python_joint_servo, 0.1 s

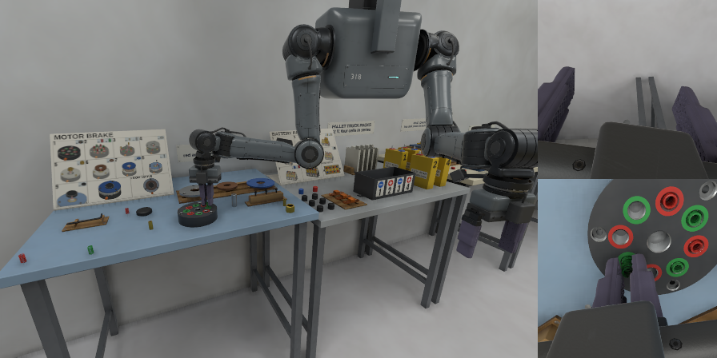R joints 11 -9 100 113 -37 -105 -50, 77 -572 900, 0 0 -100, -23 -97 0, 11. L joints 26 -10 -26 75 13 -102 14, 534 26 944, 0 0 -100, 0 -100 0, 94. Torso joints 552. Base. Camera 906 -497 1238, -94 16 -31, 17 99 0
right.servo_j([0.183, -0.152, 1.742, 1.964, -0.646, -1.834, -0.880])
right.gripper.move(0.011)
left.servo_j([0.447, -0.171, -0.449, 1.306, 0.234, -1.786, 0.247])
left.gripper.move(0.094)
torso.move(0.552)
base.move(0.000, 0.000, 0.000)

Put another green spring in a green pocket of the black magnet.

right.servo_j([0.172, -0.155, 1.735, 1.949, -0.647, -1.816, -0.870])
right.gripper.move(0.007)
